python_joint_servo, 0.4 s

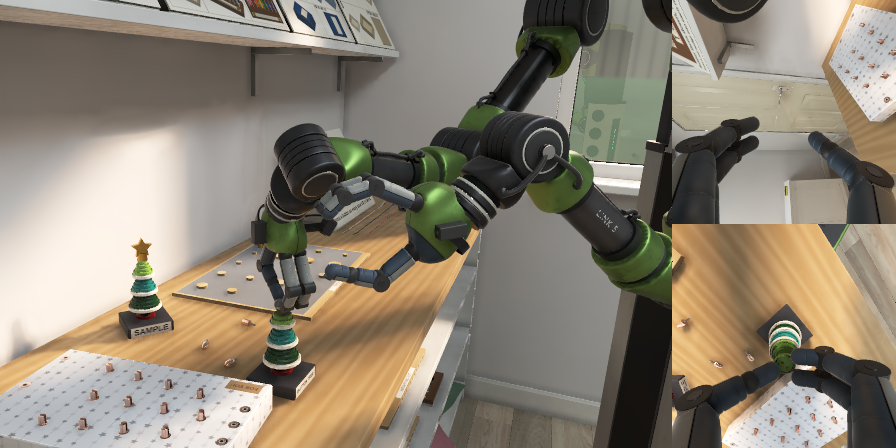R joints -42 42 58 -41 -104 -90, 580 138 929, -1 -1 -100, -55 84 0, 10, tips 0 -12 128, 12 15 132, -12 14 131. L joints 15 -16 144 0 -85 0, 507 338 1092, 96 26 -13, -13 -3 -99, 53, tips 0 35 145, 12 -35 146, -12 -35 146. Torso joints 641. Base. Camera 512 907 1265, -1 -96 -26, -100 0 4
right.servo_j([-0.737, 0.732, 1.018, -0.716, -1.813, -1.575])
right.gripper.move(0.010)
right.move_thumb(0.000, -0.012, 0.128)
right.move_index(0.012, 0.015, 0.132)
right.move_middle(-0.012, 0.014, 0.131)
left.servo_j([0.267, -0.276, 2.509, 0.002, -1.489, -0.004])
left.gripper.move(0.053)
left.move_thumb(0.000, 0.035, 0.145)
left.move_index(0.012, -0.035, 0.146)
left.move_middle(-0.012, -0.035, 0.146)
torso.move(0.641)
base.move(0.000, 0.000, 0.000)

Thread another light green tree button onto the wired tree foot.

right.servo_j([-0.737, 0.730, 0.992, -0.712, -1.793, -1.556])
right.gripper.move(0.000)
right.move_thumb(0.000, -0.008, 0.126)
right.move_index(0.012, 0.010, 0.130)
right.move_middle(-0.012, 0.012, 0.129)
left.move_thumb(0.000, 0.036, 0.145)
left.move_index(0.012, -0.034, 0.146)
left.move_middle(-0.012, -0.034, 0.146)
